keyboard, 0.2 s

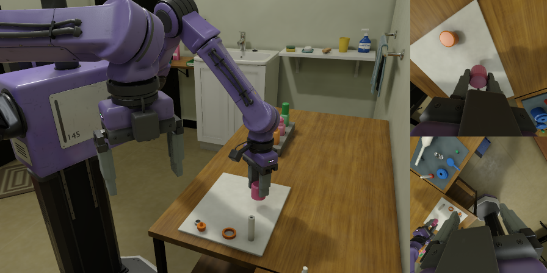R -102 266 432, 0 100 0, -89 0 -46, 94. L 131 522 763, 0 100 -1, 44 -1 -90, 39. Base. Camera 595, -1 43 90, 100 3 0

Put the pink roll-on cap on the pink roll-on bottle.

L> d15 r16 w48 q12 x5
